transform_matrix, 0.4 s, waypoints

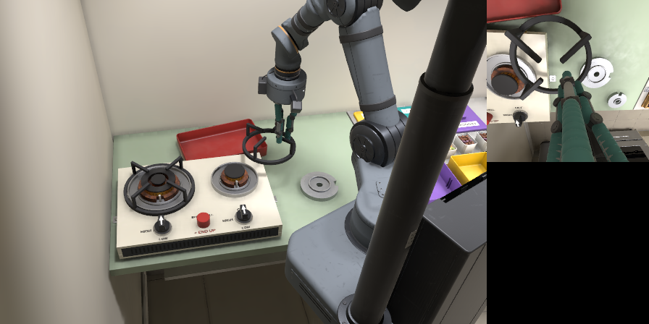R 503 -84 168, -1 0 -100, 39 -92 0, 15. Base. Camera -287 565 987, 62 -41 -67, -54 -84 1
matrix: 0.923 0.386 -0.006 0.503 0.386 -0.923 0.001 -0.084 -0.005 -0.003 -1.000 0.168; gripper: 0.015
base: 0.000 0.000 0.000

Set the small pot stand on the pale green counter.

matrix: 0.923 0.385 0.002 0.520 0.385 -0.923 -0.003 -0.191 0.001 0.004 -1.000 0.117; gripper: 0.000
